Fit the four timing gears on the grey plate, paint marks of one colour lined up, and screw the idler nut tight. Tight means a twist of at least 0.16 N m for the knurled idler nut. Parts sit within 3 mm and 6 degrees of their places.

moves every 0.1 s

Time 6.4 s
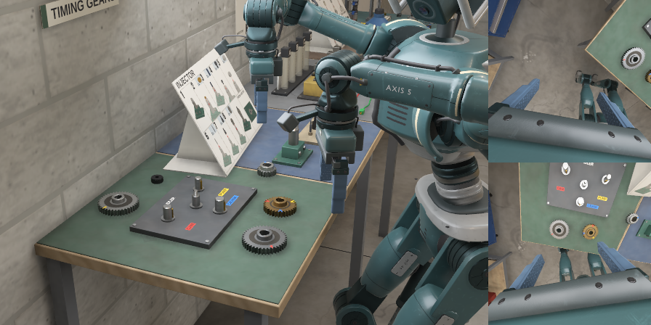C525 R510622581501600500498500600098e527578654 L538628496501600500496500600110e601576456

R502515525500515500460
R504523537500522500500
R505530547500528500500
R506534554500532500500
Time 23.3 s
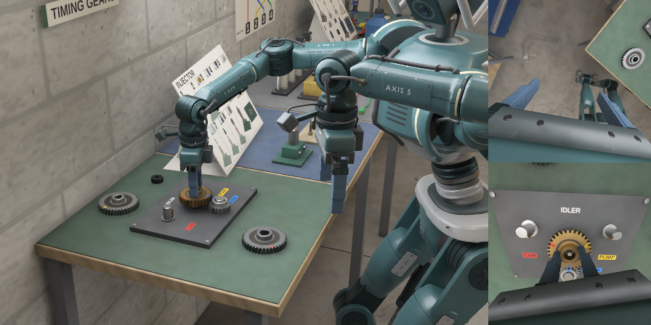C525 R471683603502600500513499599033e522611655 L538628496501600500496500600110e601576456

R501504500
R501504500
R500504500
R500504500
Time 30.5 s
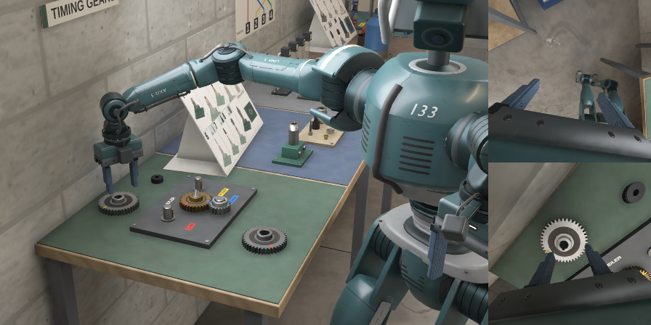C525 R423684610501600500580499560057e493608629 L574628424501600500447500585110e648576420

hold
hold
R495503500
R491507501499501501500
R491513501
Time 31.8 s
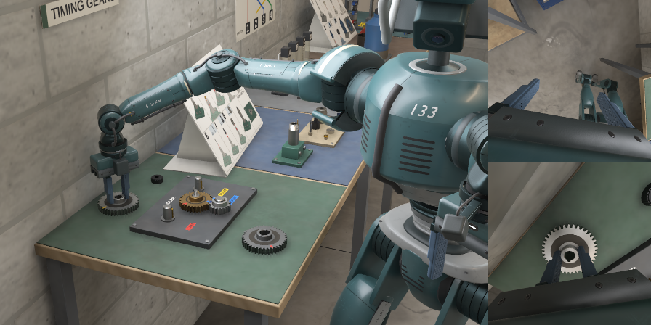C525 R420692610500600499581501559031e490611625 L574628424501600500447500585110e648576420

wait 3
R500496500
R501491498500499500500
R504481491500495500500
R508470481500490501500
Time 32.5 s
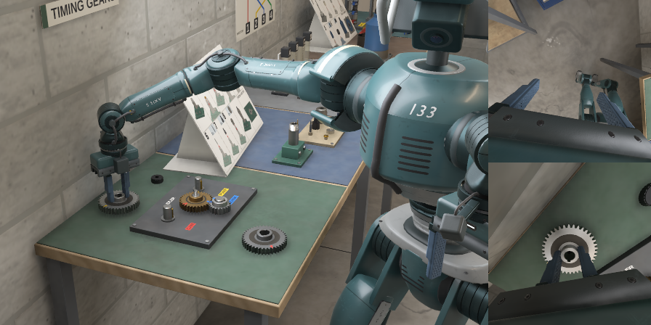C525 R421689609500600499579500561031e491610626 L573628424501600500447500585110e648576420

R515464469500484501500
R520460458500478500500
R524464450500473500500
R526471446499471500500
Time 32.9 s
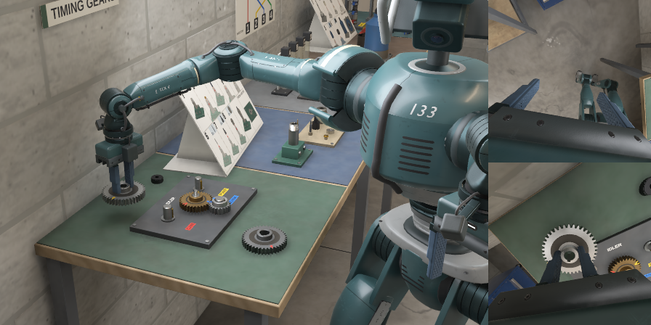C525 R428675593500600500556500583031e494606630 L573628424501600500447500585110e648576420

R527482445499470500500e496493493
R526490447500471500500e492493489
R523494455500475500500e491497488
R518496464500480500500e491498487
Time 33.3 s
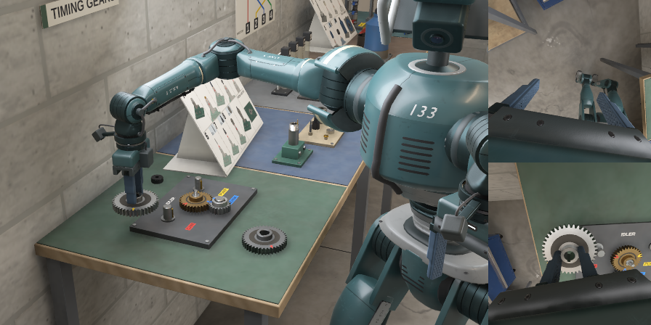C525 R439671571500600500518500598031e491604626 L573628424501600500447500585110e648576420

R511497477500488500500e494497491
R506497488499494500500
R502496495
hold
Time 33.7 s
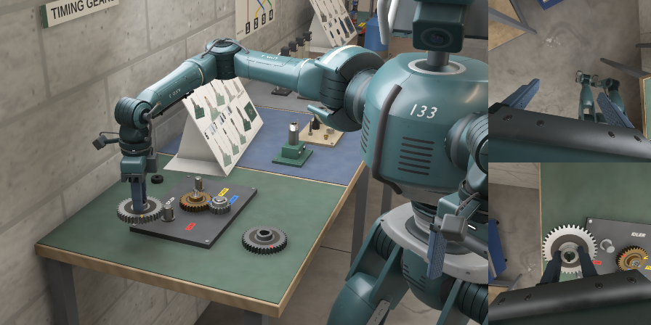C525 R442671565500600499506501600031e489603624 L573628424501600500447500585110e648576420

hold
B499499499
B494496490
B486490473
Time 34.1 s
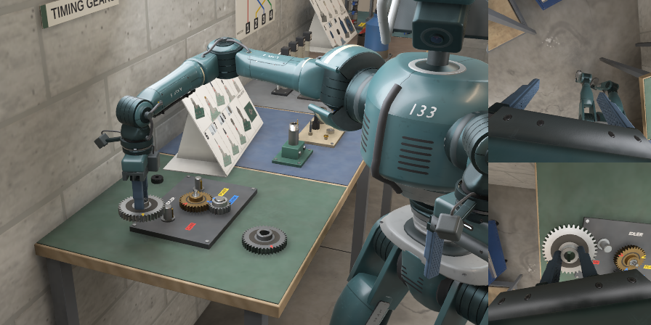C525 R443671569500600499508501600031e490603626 L572629426501600501448500586110e647576421

B476483456
B469478444
B465476439
B467478441
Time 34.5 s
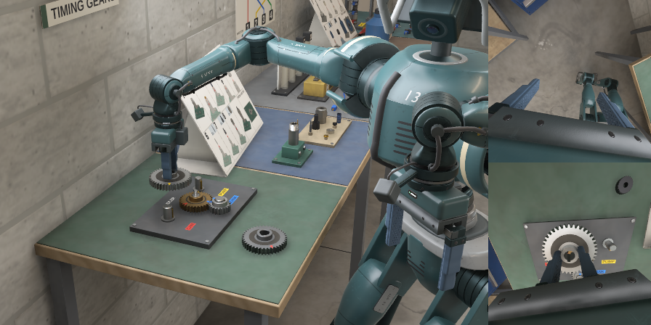C525 R457671609500600499525501597031e511603654 L560628446501600500463500593110e635576428

B473482451
R500496497501499500500 B482487466
B492494484
hold
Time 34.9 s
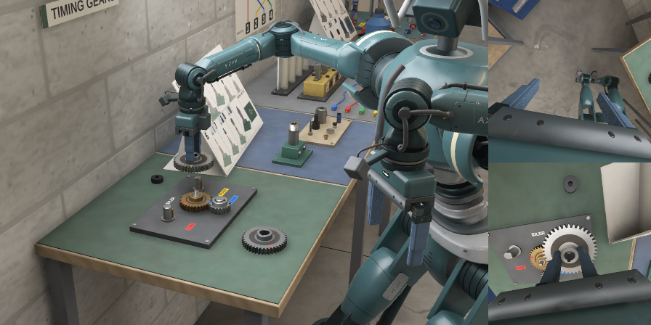C525 R467671628500600499532501595031e528603672 L556628458501600500472501596110e627576433

hold
hold
hold
R501497501
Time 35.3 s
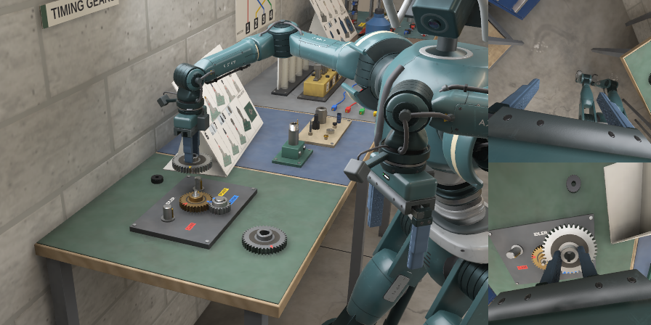C525 R467671627500600500532500595031e527603671 L556628457501600500471500596110e627576433

hold
hold
hold
R506498499500498500500
R511499499500495500500
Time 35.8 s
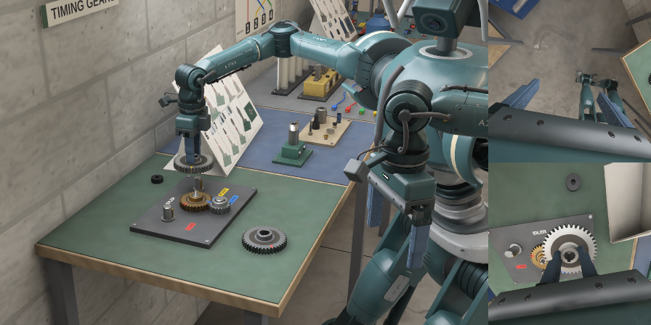C525 R468671627500600500530500595031e528603672 L556628457501600500471500596110e627576433

R510504499
R506509499500498500500
R503509500
R501506500
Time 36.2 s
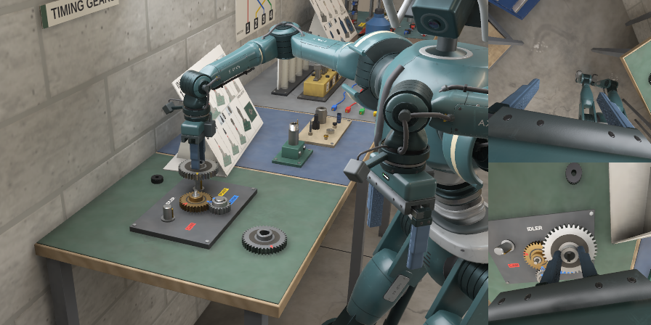C525 R470675627500600500527500596031e529605673 L556628457501600500471500596110e627576433

R500501500500500500500
hold
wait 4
R500496499
hold
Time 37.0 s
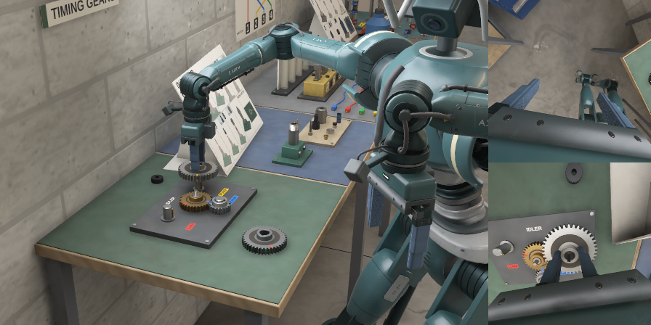C525 R470676627500600500527500596031e529605673 L556628457501600500471500596110e627576433

hold
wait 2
R500499499
R500501499499500500500
R500502500
